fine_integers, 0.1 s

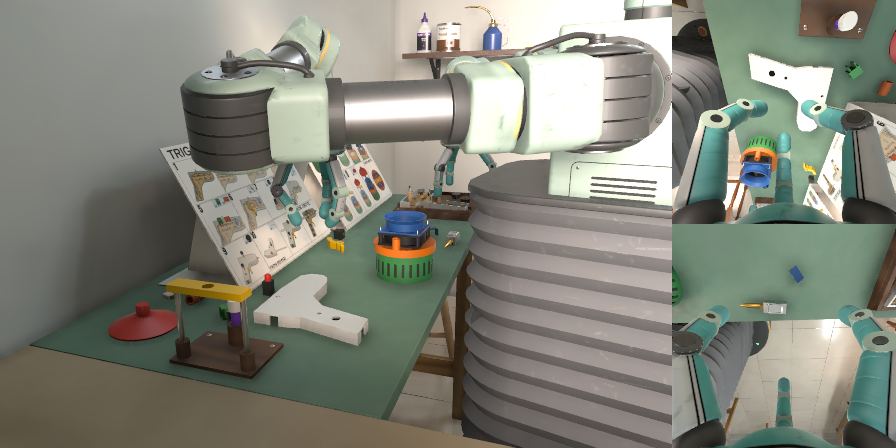R 398 -313 130, 1 0 -100, -31 -95 0, 131, tips 0 -73 146, 63 37 147, -64 36 147. L 418 204 179, -2 -1 -100, 70 72 -2, 45, tips 0 31 147, 26 -15 146, -26 -15 146. Base. Camera -61 838 385, 55 -79 -27, -82 -57 -3
39827,-31300,12986,31008,-4989,85,13069,0,-7348,14638,6342,3668,14663,-6359,3642,14651,41774,20370,17918,-11792,-28950,242,4460,0,3094,14660,2569,-1498,14627,-2615,-1516,14631,0,0,0

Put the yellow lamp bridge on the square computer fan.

39827,-31281,12987,31010,-4988,82,13074,0,-7340,14642,6346,3735,14652,-6366,3637,14650,41993,27011,17805,-8992,-30042,138,4805,0,3189,14685,2719,-1583,14691,-2740,-1585,14722,5,10,6
